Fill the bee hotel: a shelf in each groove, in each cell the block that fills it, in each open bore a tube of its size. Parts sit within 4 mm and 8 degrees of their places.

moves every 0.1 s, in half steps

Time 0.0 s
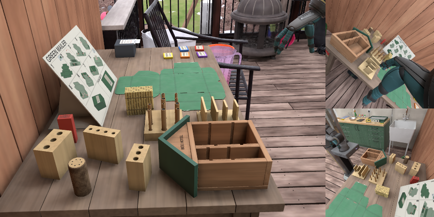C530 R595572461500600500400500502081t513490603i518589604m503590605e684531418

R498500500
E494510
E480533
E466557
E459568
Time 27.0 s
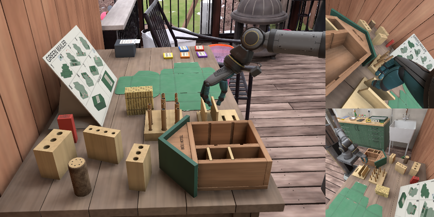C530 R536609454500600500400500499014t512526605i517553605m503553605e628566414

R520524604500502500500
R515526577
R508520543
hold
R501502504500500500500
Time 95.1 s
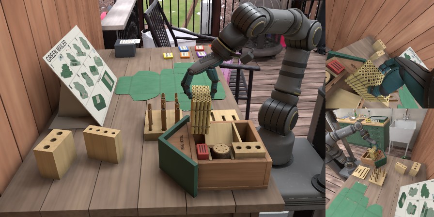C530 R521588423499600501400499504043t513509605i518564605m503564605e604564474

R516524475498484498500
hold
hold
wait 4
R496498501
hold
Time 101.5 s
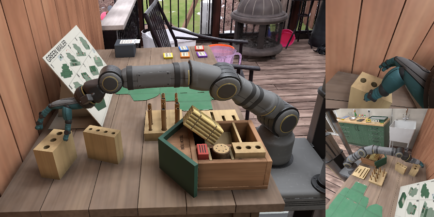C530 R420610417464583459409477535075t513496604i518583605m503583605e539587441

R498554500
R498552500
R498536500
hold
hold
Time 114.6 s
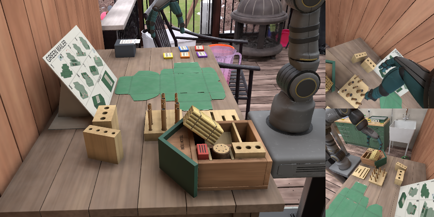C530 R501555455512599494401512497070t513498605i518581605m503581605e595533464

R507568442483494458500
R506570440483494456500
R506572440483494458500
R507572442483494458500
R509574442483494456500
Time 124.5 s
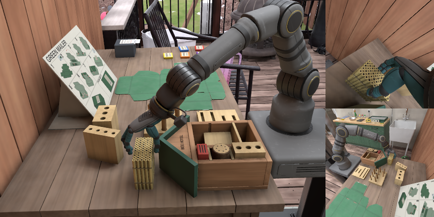C530 R482616404500600502400500501055t513505605i518572605m503573605e573544443

R501458504t500502500i499498500m500497500
R505448519t500507500i499492500m500491500
R513448540t500511500i500488500m500488500
R519456570498498498500t500511500i500488500m500488500
R527468591t500510500i500487500m500487500
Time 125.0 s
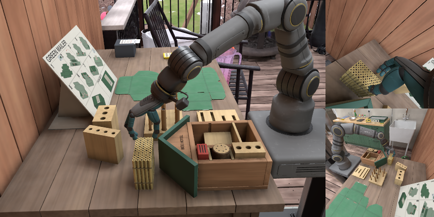C530 R484607410500600501400500501035t513514605i518561606m503561606e577540448

R529484603498498498500t500510500i500494500m500494500
R529498601498498500500i500496500m500497500
R523512581t500506499i500494499m501496499
R515520556t500502500i500498500m500498500
R507516529t500504499i500497499m500498499
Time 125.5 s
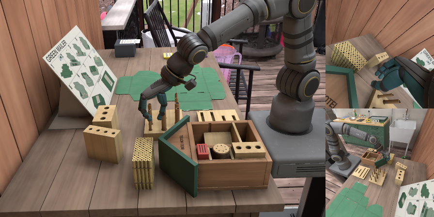C530 R490606429500600500400500499015t513525605i518551605m504553605e586535457

R502508512t500512497i500494498m500496499
Rt499501500i500501500m501500500
Rm500501501
hold
Rm500501500 B499500500
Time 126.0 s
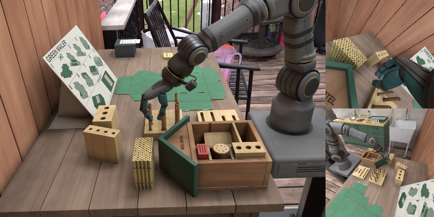C530 R490608430500600500400500499012t512527604i518552605m504552606e586535457

B493501500
R500500502 B481504500
B468506500
B456508500
B447510499
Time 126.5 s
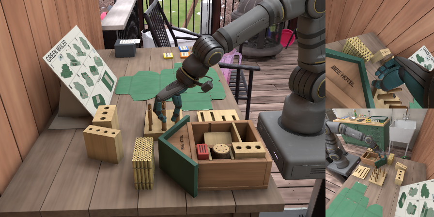C530 R500608428500600500400500499013t512527605i518552605m504553605e599535455

B442511499
B439511500
B440511500
B444510500
B451509500
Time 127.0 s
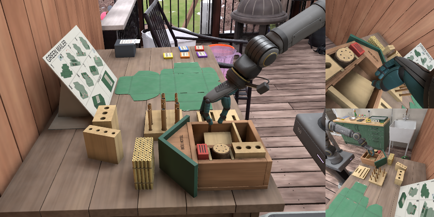C530 R535607422500600500400500500013t512527605i518552605m504553605e631535450

B461507499
B473505499
B487503500
hold
hold
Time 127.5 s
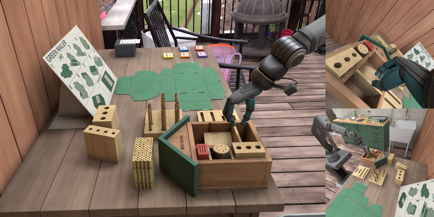C530 R547608420500600500400500500013t512527605i518552605m504553605e643535447

hold
hold
hold
hold
R502522502
R504546501
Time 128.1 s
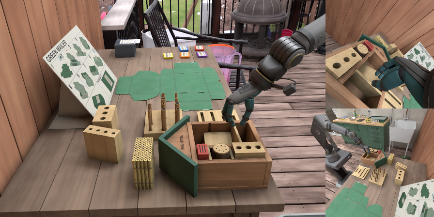C530 R547608420500600500400500500013t512527605i518552605m504553605e643535447

R504558501
R502550502
R500532502
hold
hold
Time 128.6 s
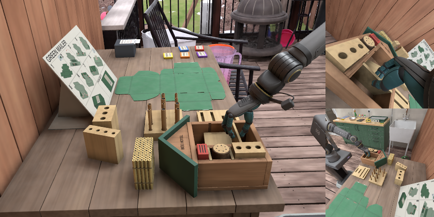C530 R547618420500600500400500500013t512527605i518552605m504553605e640536446

Rt500503500i500498500m500497500
Rt500505500i500496500m500495500
Rt500505500i500495500m500495500
Rt500505500i500495500m500495500
Rt500502500i500495500m500499500
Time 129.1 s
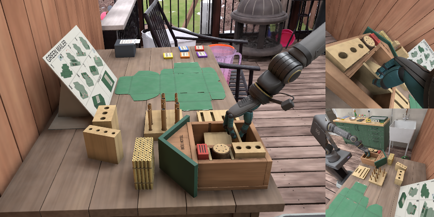C530 R547618420500600500400500500006t512530605i518548605m504548606e640536446

Rt501503499i500498499m500499499
Rt501508497i499496498m500497498
Rt502513495i499493497m500495498
Rt501514495i499492497m500495498
Ri500491497
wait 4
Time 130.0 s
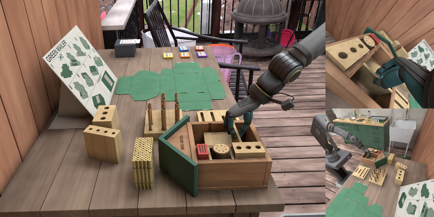C530 R547618420500600500400500500003t512532604i518547605m504547605e640536446

R500470502
R500440502
R500404502
R500388502
R498388502
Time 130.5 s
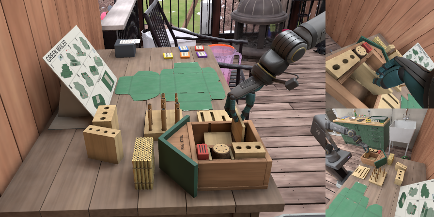C530 R547601421500600500400500500003t512532604i518547605m504547605e644535448

R495404509
R486432537
R473458569
R462482600
R456500615500498500500
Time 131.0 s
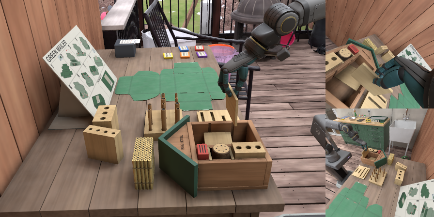C530 R543590430500600500400500500003t512532604i518547605m504547605e645534450

R453514619
R453524619
R456540615
R457554610
R463574597
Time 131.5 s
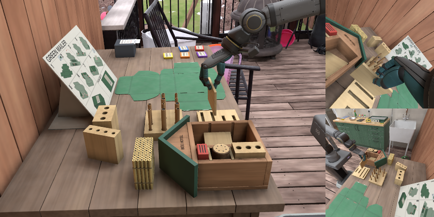C530 R533598458500600500400500499002t512532604i518547605m504547605e637537453

R469584580
R481582554
R491568530
R498542511
R499520504
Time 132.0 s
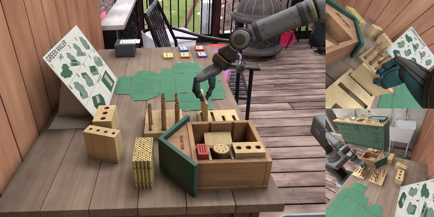C530 R530613467500600500400500499002t512532604i518547605m504548605e629540456

hold
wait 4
R500500500
R500500498500498500500
hold
hold
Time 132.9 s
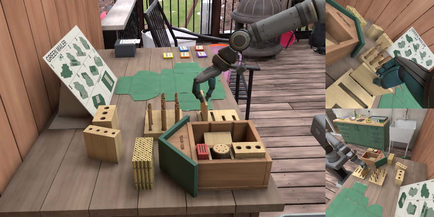C530 R529613466500600500400500498002t512532604i518547605m504548605e628540456

hold
R502502498505504503500
R501502496507506505500
R503502493509506507500
R501502496507504507500
R502508498
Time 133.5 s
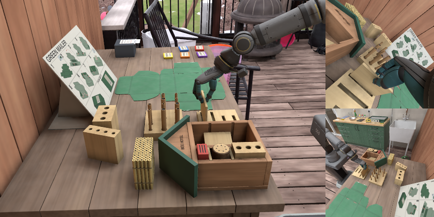C530 R530613466497600505400497501003t512532604i518547605m504548605e630540454

R500514500502502502500
R500512498
R500510498
R500510502494500499500
R499514508488500500500
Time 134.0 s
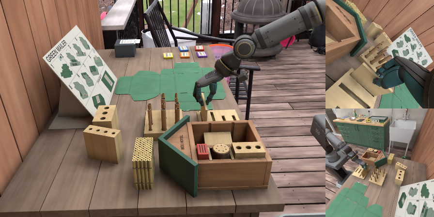C530 R530616465496600505400496502002t512532604i518547605m504548605e629540454

R500510510
hold
R500500502498500500500
hold
hold
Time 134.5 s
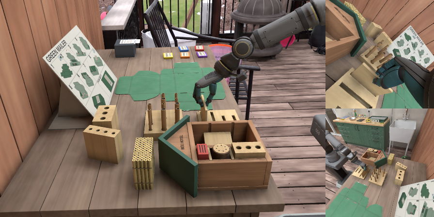C530 R530617466496600500400496502002t512532604i518547605m504548605e629540456

R498508502
R498514502t501510497i499493497m500496498
R498514502t500503499i500498499m500499499
Rt500499500i500501500m500501500
Rt500499500i500502500m500502500
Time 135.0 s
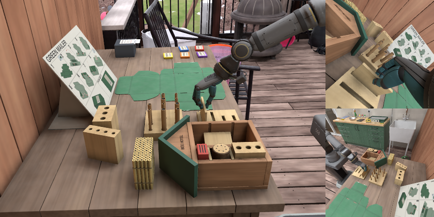C530 R529619466496600500400496502005t512531605i518547605m503548605e628541456

Rt500499500i500502500m500502500
Rt500498500i500502500m500502500
Rt500496500i500504500m500504500
Rm500503500
hold
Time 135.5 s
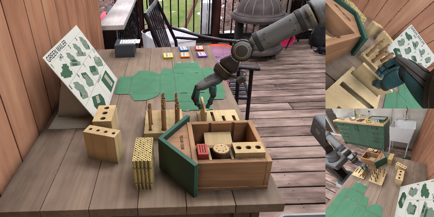C530 R529619466496600500400496502013t512527605i518552605m503553605e628541456

hold
hold
Ri499500500
Rt501500500
hold
hold
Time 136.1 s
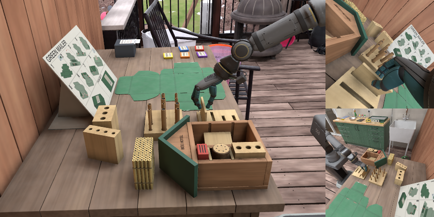C530 R529619466496600500400496502014t513526605i517553605m503553605e628541456

R500478502t500495500i500505500m500505500
R500458498t500489500i500511500m500510500
R503448479502500500500t500484500i500515500m500515500
R507452454506498499500t500482500i500517500m500517500
R512462423512498498500t500482500i500517500m500518500
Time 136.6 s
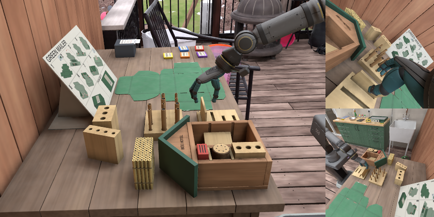C530 R530611462496600502400496502050t513508605i517571606m503571606e631539454

R514470402516498497500t500483500i500518500m500518500
R516480388518498499500t500482497i500515498m500518498
R517488384518498499500t500487497i500512497m500513498
R517498384518498499500
R516506390518498499500t500497498
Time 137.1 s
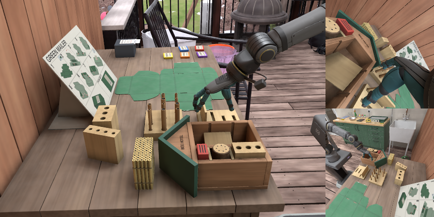C530 R533608440497599514400497500081t513488603i518590604m503592604e635538445

R514516413514500500500
R510520440508500501500t500499499
R505518469504500499500
hold
hold
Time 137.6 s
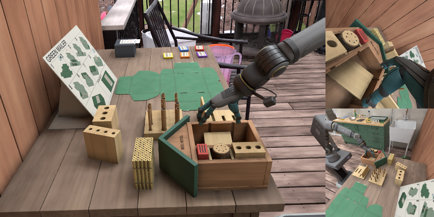C530 R535611427497598521400497499081t513487601i518592603m503593604e635539438

hold
hold
R498524500
R498548500
R498566500
R500566502500500502500
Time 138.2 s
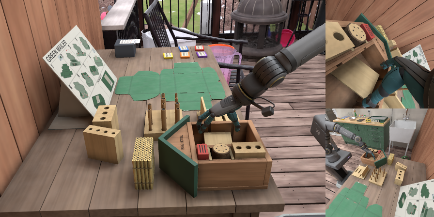C530 R535618427498598521400498499081t513487601i518592603m503593604e633541437

R500556502
R500542502
R500524500
R500510502
hold
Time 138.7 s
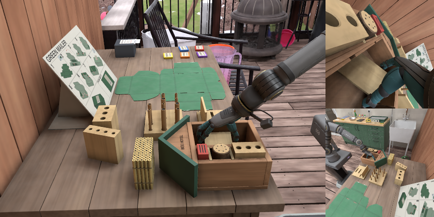C530 R535626427497598521400497499081t513487601i518592603m503593604e631543433

Rt500502501i500495502m500497501
Rt500504502i500493502m500495501
Rm500495501
Rt500504502i500497501m500496501
Ri500494500m500494500
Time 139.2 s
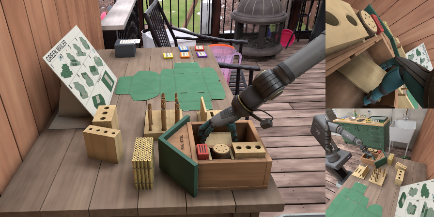C530 R535626427497598521400497499081t512490603i518586605m503587605e631543433

Rt500503501
Rt500503501i500501500m500495500
Rt500499499m500494500
Rt500501500i500499500m500499500
Rt500509502i500491501m500497500
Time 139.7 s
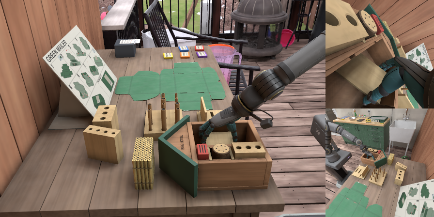C530 R535626427497598521400497499079t513491603i517583606m503582605e631543434

Rt500519504i500486501m500495501
Rt500525504i500485501m500492501
Rm500492500
Rt501525503i500484500m500490499
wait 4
R500498500504498499500
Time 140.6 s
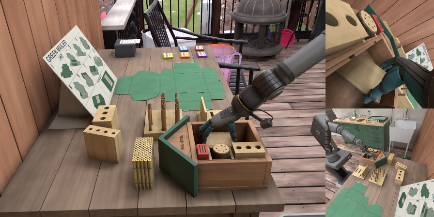C530 R535626427497598521400497499075t513493604i518580605m503581605e631543434

R499494496508498501500
R499492494512500500500
R499490492514500502500
R499488494516500501500
R499486494516500501500
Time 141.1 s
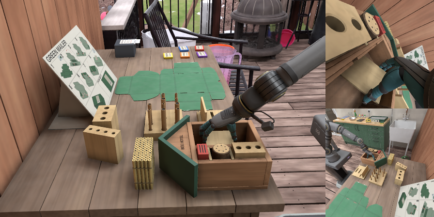C530 R535625426497595530400497499075t513493604i518580605m503581605e631544431

R499480496514500502500
R500474498512500500500
R500468502
R498460502504500499500
R498448502
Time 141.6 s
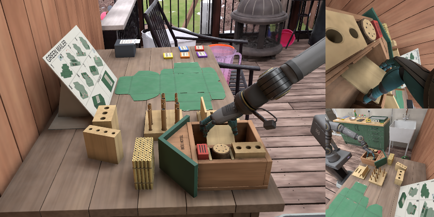C530 R535620426497593537400497498075t513493604i518580605m503581605e632543430

R500440502
R500434502t500524503i499484501m501492500
R500434502
R500438502
R500444502
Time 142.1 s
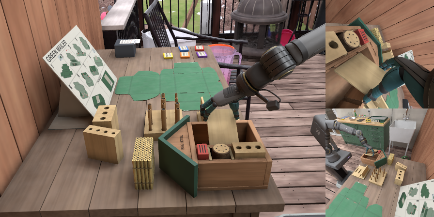C530 R535605426497593538400497498075t513493604i518580605m504581605e635541434

R498456502
R498468502
R498482500
hold
hold
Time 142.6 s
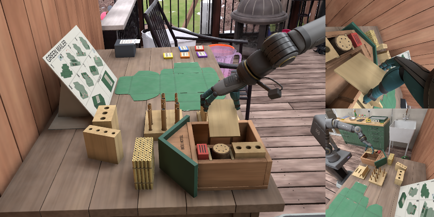C530 R535599426497593538400497499075t513493604i518580605m504581605e636540436

hold
R499498506493506497500
R500496510485516494500
R498492514476524492500
R499492518472530490500
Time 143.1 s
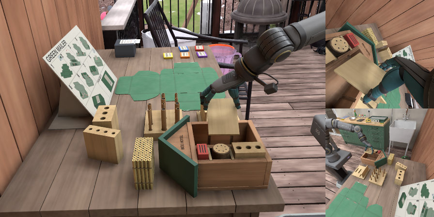C530 R535598427502595531400500506075t513493604i518580605m504581605e635540436

R497492521472532490500
R497492521470534491500
R497492521470536489500
R499492520470536489500
R499492520472536488500
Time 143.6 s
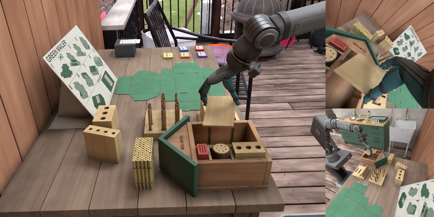C530 R536597430515599504406513533075t513493604i518580605m504581605e631541438

R499494520472536490500
R499494520472536490500
R499494520472536490500
R501494520474536488500
R501494520474536488500
